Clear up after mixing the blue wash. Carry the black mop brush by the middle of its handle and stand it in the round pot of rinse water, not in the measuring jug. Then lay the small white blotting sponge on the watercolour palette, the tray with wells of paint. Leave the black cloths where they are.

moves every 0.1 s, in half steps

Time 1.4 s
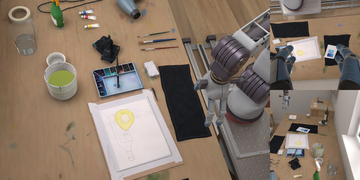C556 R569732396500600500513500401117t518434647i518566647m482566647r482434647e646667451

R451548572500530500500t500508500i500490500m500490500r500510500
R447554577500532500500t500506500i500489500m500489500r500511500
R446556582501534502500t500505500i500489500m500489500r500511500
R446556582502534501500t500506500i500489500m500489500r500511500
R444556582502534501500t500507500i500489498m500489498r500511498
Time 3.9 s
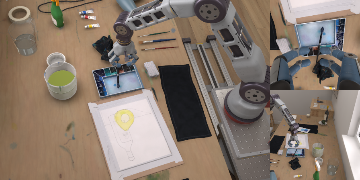C556 R503812497500600499402500482025t518480631i518520631m482520631r482480631e573692469

R469556544502528499500
R479550531502518501500
R485552521
R493544512
R495536505
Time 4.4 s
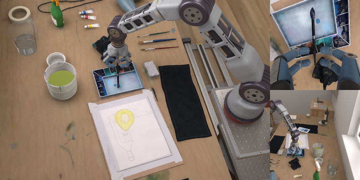C556 R497825505500600500400500496025t518480631i518520631m482520631r482480631e564703475

R500520500
hold
hold
hold
R501500502
R501504504
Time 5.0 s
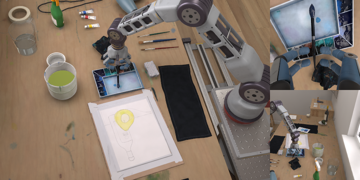C556 R497828505500600500400500495025t518480631i518520631m482520631r482480631e563704476

R501508504
R501508504498498501500
R501508504
R501508504
R502508501
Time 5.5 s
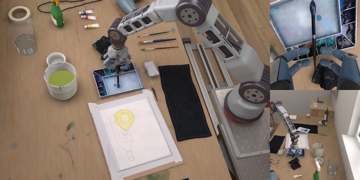C556 R497830506500600499400500495025t518480631i518520631m482520631r482480631e562705477

R502508501
R500510500
R498512501
R498512501
R500512500
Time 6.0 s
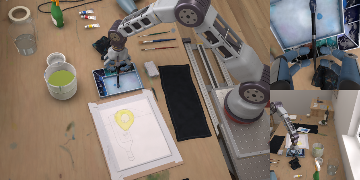C556 R497833506500600499400500495025t518480631i518520631m482520631r482480631e561706477

R502512499
R502512499
R500512500
R500498500
Rr500499503
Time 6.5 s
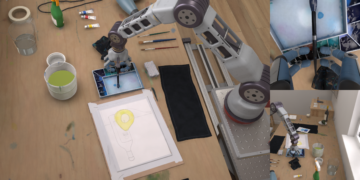C556 R498834506500600500400500495025t518480631i518520631m482520631r482480629e561707478

hold
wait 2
Rr500501500
R498502501t500503500i500497500m500497500r500503500
R498504501t500505500i500495500m500495500r500505500
R500506500i500495500m500495500r500505500
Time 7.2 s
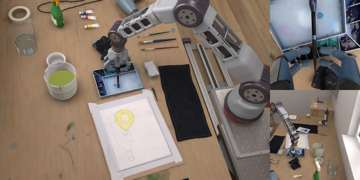C556 R498834506500600500400500495020t518482631i518518631m482518631r482482630e561707478

Rt500503500i500495500m500495500r500505500
Rt500503500i500495500m500495500r500504501
Rt500503500i500495500m500495500r500504501
Rt500503500i500495500m500495500r500504501
Rt500504500i500499500m500495500r500504501
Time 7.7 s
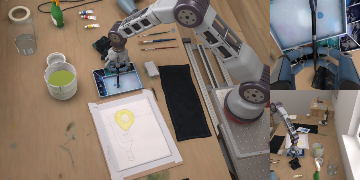C556 R498834506500600500400500495009t518487631i518512631m482511631r482489629e561707478

Rt500501500m500495500r500504501
Rt500500499i500496498m500497498r500501500
Rt500502498i500492496m500494496r500504498
Rt500503497m500494495r500504497
Rt500503498
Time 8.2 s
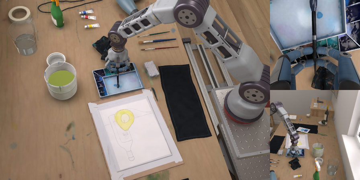C556 R498834506499600500400499495006t518488630i518511631m482509630r482490629e561707478

Rm500495497
hold
R500496500
R500482500
R499462498
R498442499
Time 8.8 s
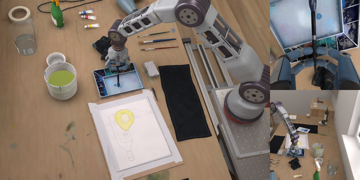C556 R498831506500600499400500495006t518488630i518510630m482509630r482490629e562705477

R491430496502498499500
R486430496
R478430489507496502500
R469428486518492505500
R459422478527488507500
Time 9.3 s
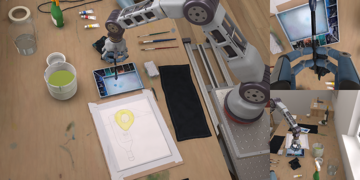C556 R493812504498600506400498491006t518488630i518510630m482509630r482490629e568697471

R450416477529488506500
R445410474531488508500
R441410473532488510500
R438416472532486510500
R436424470532486510500
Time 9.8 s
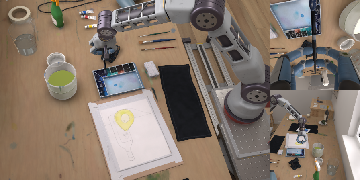C556 R478790498488594532402495479006t518488630i518510630m482509630r482490629e570692459

R429436468534486509500
R424448465536486509500
R417458463536486509500
R412464460534484511500
R408476461534484511500
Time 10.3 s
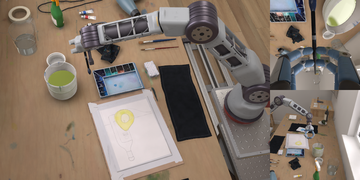C556 R458776490475579556407496465006t518488630i518510630m482509630r482490629e563697449

R406486460534486511500
R408496459534486509500
R415500463532486510500
R430502472525488509500
R448504479519492507500
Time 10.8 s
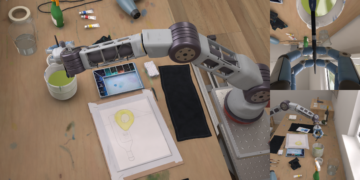C556 R435774481462559571412500453006t518488630i518510630m482509630r482490629e550713440

R470502488511496503500
hold
R498500499502498501500
hold
hold
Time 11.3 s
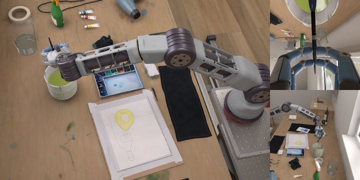C556 R431774479459555573413501451006t518488630i518510630m482509630r482490629e548716438

R501514502501500502500
R501530504502500501500
R501554504505500503500
R501566504507500504500
R501576504508500506500
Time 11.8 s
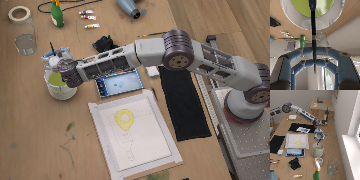C556 R431783480458551575413501451006t518488630i518510630m482509630r482490629e546719438

R502570506506500507500
R501558504505500505500
R501542502
R500534500
R501532502
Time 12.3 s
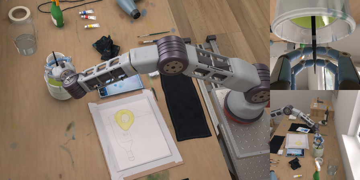C556 R431797481457547577413500451006t518488630i518510630m482509630r482490629e543725437

R501528502
R500526500t500502499i500496497m500497498
R500516500t500501500i500499500m500499500r500501500
R500508500t500499500i500501500m500501500r500499500
hold
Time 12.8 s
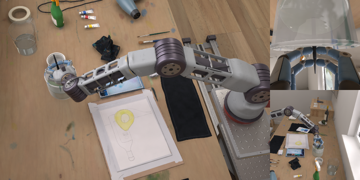C556 R431802481457547577413500451007t518488630i518511631m482510630r482489629e541728437

Rt500499500i500501500r500499500
Rt500499500m500501500r500499500
Rt500497500i500503500m500503500r500497500
Rt500496500i500506500m500507500r500495501
hold
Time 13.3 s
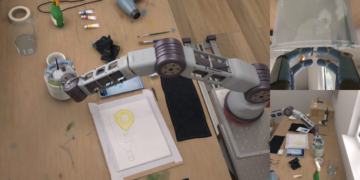C556 R431802481457547577413500451014t518484630i518514631m482513630r482486629e541728437

Rt500498500r500497501
hold
hold
R503486495r500499500
R506468490
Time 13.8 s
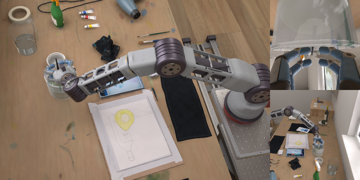C556 R431802481457547577413500451019t518482630i518518631m482517630r482483630e542728437

R512446482
R517436481
R534432486498500499500
R551442496490502494500t500498500i500502499m500502500r500498500
R578458511476504488500t500495500i500505499m500505500r500495500
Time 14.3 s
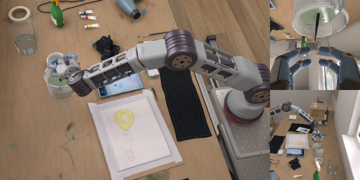C556 R438787477457550576413499451020t518482630i518518631m482518630r482482630e550714436

R603476525464506483500t500492500i500508500m500509500r500492500
R620486535460506482500t500490500i500510500m500511500r500489500
R625494538457508481500t500489502i500511502m500511502r500488502
R627500539457508479500t500489507i500512507m500511507r500488507
R625510540459506478500t500489511i500512511m500511511r500489511
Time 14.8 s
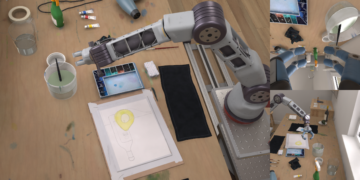C556 R468784485471578556410497457050t518467633i518532633m482532633r482467633e570691446

R625520538461506480500t500491512i500511513m500511513r500491512
R623530538462506482500t500491509i500511509m500511509r500490509
R622538536465506485500t500491505i500510505m500510505r500490505
R620544537469506486500t500490502i500510502m500510502r500489502
R618550538471504485500t500488500i500510501m500510501r500489501
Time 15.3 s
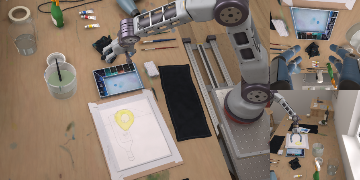C556 R501792493485594530408497462084t518451647i518550647m482550647r482450647e586680456

R616554536473504487500t500488499i500511500m500511500r500489500
R614558535473504487500t500488500i500511500m500511500r500489500
R609560534473504487500t500489500i500511500m500511500r500489500
R596556531476504488500t500491500i500511500m500511500r500489500
R582546525481504491500t500492500i500510500m500510500r500490500
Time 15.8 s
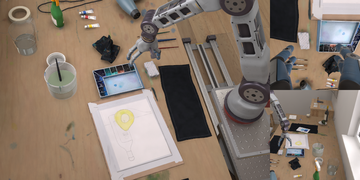C556 R530807502496600507406499465121t518432647i518568647m482568647r482432647e593679466

R559534517488502493500t500494500
R539522512492502494500
R518512505
Ri500499500
hold
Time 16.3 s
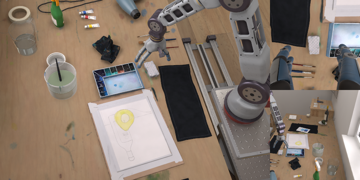C556 R539812504500600500406500467126t518426647i518574647m482574647r482426647e593680471

hold
hold
hold
hold
hold
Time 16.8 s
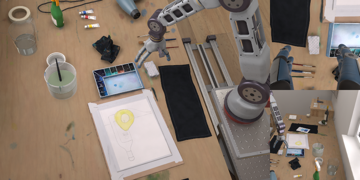C556 R539812504500600501406500467126t518426647i518574647m482574647r482426647e593680471

hold
hold
hold
hold
hold
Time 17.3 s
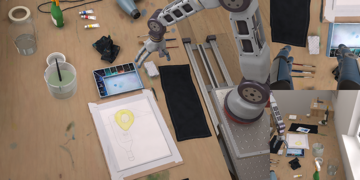C556 R539812504500600501406500467126t518426647i518574647m482574647r482426647e593680471

R502510501t500504500i500497500m500496500r500504500
R502520501t500507500i500493500m500493500r500507500
R501526504t500510499i500491499m500490499r500510499
R501526504498500501500t500510499i500490499m500490499r500510499
R501528504t500509499i500490499m500490499r500510499
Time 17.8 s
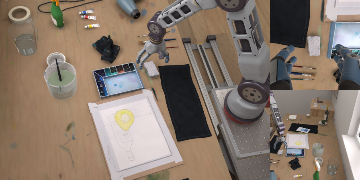C556 R539817505500600500406500467110t518437646i518563647m482563647r482437647e591682473

R503528503t500507500i500490500m500490500r500510500
R501530504t500506500i500490500m500490500r500510500
R501528504t500506500i500489500m500489500r500511500
R501528502t500506500i500490500m500490500r500505500
R502528501t500507500i500495500m500495500r500505500
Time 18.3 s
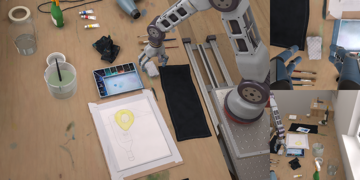C556 R539824505500600500406500467083t518448646i518547646m482547647r482452646e586685476

R501530502t500508500i500496500m500496500r500505500
R501530502t500499500i500495500m500496500r500505500
R500528500t500499501i500493500m500493500r500506500
R500524500t500499500i500498500m500498500r500502500
R500516500t500505500i500497500m500496500r500504500
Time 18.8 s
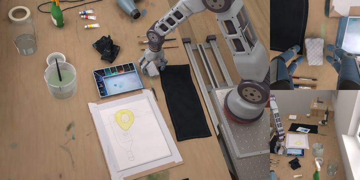C556 R539832506500600500406500467073t518451647i518540646m482540647r482458646e582689479

Rt500509500i500494500m500494500r500507500
Rt500511500i500491500m500491500r500510500
Rt500511500i500489500m500489500r500511500
Rt500511500i500489500m500489500r500511500
Rt500511500i500494500m500494500r500511500
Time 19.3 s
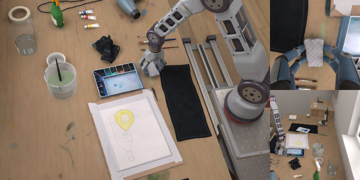C556 R539832506500600500406500467047t518467647i518529647m482530647r482469647e581689479

Rt500511500i500495500m500495500r500505500
Rt500506500i500494500m500494500r500506500
Rt500502499i500498499m500498499r500502499
Rt500504498i500494498m500493498r500507498
Ri500494498r500507498
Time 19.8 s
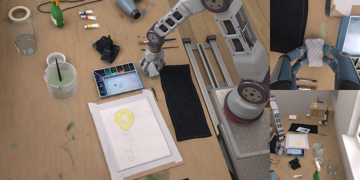C556 R539832506500600500406500467037t518474647i518527647m482527647r482474647e581689479

Ri500494499
R500498500
R500488500t500503500
R498474499
R490458494
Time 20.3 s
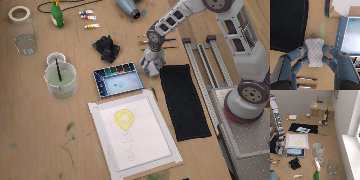C556 R539830506500600500406500467033t518475646i518525646m482525646r482476646e583688478

R480450487
R457450473500502500500
R435460460
R420476452499502498500
R418492450499502498500
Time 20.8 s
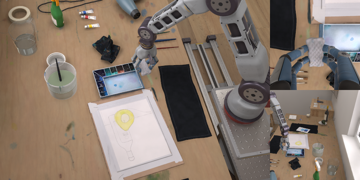C556 R527819498500600500405500468033t518475647i518524646m482525646r482476646e583686470

R415504447500504500500
R417510448
R424512453
R435510462
R455506471498502501500
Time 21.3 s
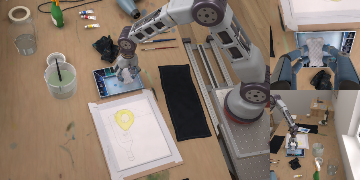C556 R507821486501600500405501469033t518475647i518524646m482525646r482476646e571693465

R470504481
R485500492
R495502497501500502500
hold
hold
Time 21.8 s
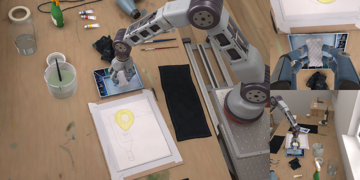C556 R503822483500600500405500470033t518475647i518524646m482525646r482476646e569694464

R503512503
R507526504
R508534506
R505534505
R502530501
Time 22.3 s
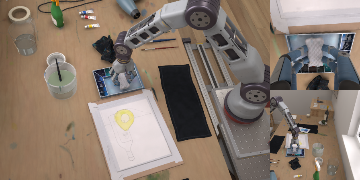C556 R504828484500600500405500470033t518475647i518524646m482525646r482476646e566697465

R502526499
R500516500t500499500i500501500m500501500r500499500
Rt500492500i500508500m500508500r500492500
R500502500t500487500i500513500m500513500r500487500
Rt500489500i500512500m500511500r500488500
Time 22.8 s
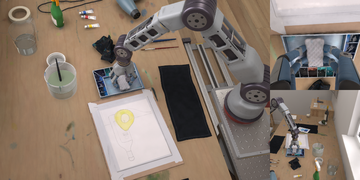C556 R504831484500600500405500470048t518467647i518532647m482532646r482469646e565698466

R500500500i500507500r500492500
Rt500498500m500503500
R500498500r500499500
R500488500
R500476500
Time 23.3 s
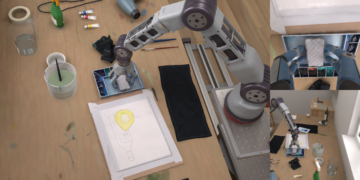C556 R504831484500600500405500470061t518462647i518538647m482539646r482461646e565698466

R498458501
R498448499t500498500i500502500m500502500r500498500
R499434498t500495500i500505500m500505500r500495500
R500426500t500492500i500508500m500508500r500492500
R500414500t500490500i500511500m500510500r500490500
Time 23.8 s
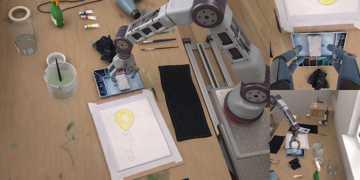C556 R504816484500600500405500470070t518457647i518543647m482543647r482457646e572691463

R500408500t500490500i500511500m500511500r500489500
R500412500t500493500
R500428500
R500448500
R500464500
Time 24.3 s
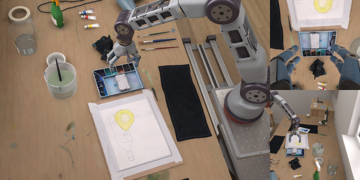C556 R504796484500600500404500470091t518447647i518553647m482553647r482447647e581684461

R500484500
hold
R500500500
hold
hold
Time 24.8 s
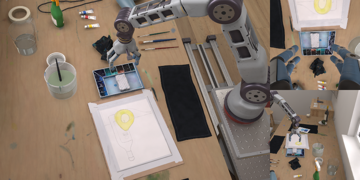C556 R504794484500600500404500470091t518447647i518553647m482553647r482447646e582684461

hold
hold
hold
hold
hold
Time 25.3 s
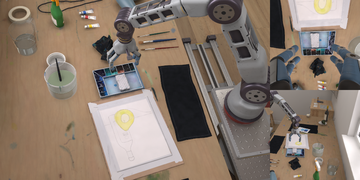C556 R504794484500600500404500470091t518447647i518553647m482553647r482447646e582684461

hold
hold
hold
hold
hold
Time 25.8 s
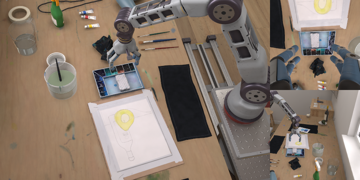C556 R504794484500600500404500470091t518447647i518553647m482553647r482447646e582684461

hold
